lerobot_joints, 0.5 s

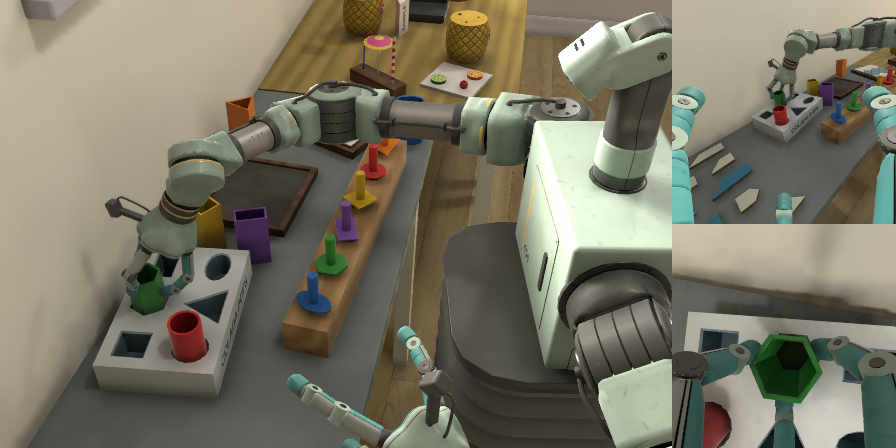R joints 85 22 -81 75 -139 87 -32, 693 -100 106, 45 12 -89, -42 -85 -32, 48, tips 0 -31 146, 29 17 146, -28 17 146. L joints -32 64 57 144 -76 48 -102, 344 262 301, 63 -77 -14, -69 -63 35, 142, tips 0 82 147, 71 -41 147, -71 -41 147. Torso joints 403. Base. Camera 332 760 943, 4 -77 -64, -100 -4 -2
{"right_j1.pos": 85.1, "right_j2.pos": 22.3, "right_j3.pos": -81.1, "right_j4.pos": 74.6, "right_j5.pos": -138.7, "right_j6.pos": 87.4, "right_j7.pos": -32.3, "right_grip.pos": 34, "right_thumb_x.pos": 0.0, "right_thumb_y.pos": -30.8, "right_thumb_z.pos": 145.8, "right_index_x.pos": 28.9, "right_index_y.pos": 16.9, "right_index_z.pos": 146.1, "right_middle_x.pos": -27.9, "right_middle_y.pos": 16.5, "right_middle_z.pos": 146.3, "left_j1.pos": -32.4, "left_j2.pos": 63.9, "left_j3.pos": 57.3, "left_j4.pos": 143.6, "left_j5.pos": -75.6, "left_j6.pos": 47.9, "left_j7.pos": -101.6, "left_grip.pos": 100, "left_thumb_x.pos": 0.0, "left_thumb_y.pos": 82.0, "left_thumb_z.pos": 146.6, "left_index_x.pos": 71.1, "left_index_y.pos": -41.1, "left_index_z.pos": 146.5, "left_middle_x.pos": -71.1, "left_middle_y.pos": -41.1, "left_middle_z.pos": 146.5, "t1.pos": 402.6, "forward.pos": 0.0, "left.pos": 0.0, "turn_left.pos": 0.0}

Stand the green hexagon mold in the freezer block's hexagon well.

{"right_j1.pos": 84.9, "right_j2.pos": 22.3, "right_j3.pos": -81.1, "right_j4.pos": 74.6, "right_j5.pos": -138.7, "right_j6.pos": 87.2, "right_j7.pos": -32.2, "right_grip.pos": 25, "right_thumb_x.pos": 0.0, "right_thumb_y.pos": -31.9, "right_thumb_z.pos": 145.9, "right_index_x.pos": 30.0, "right_index_y.pos": 16.8, "right_index_z.pos": 146.1, "right_middle_x.pos": -28.9, "right_middle_y.pos": 16.5, "right_middle_z.pos": 146.3, "left_j1.pos": -32.4, "left_j2.pos": 63.9, "left_j3.pos": 57.2, "left_j4.pos": 143.6, "left_j5.pos": -75.6, "left_j6.pos": 47.9, "left_j7.pos": -101.6, "left_grip.pos": 100, "left_thumb_x.pos": 0.0, "left_thumb_y.pos": 82.0, "left_thumb_z.pos": 146.6, "left_index_x.pos": 71.1, "left_index_y.pos": -41.1, "left_index_z.pos": 146.5, "left_middle_x.pos": -71.1, "left_middle_y.pos": -41.1, "left_middle_z.pos": 146.5, "t1.pos": 402.6, "forward.pos": -0.2, "left.pos": 0.0, "turn_left.pos": 0.0}
